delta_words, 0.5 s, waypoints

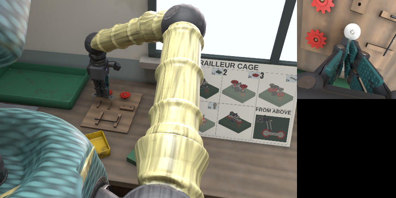R -200 815 1074, 1 100 0, -21 0 -98, 4. Camera 897, -1 62 78, 100 1 0

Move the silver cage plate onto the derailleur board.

R left 2 down 40 near 2 tipnear 1 tipright 3 close 4
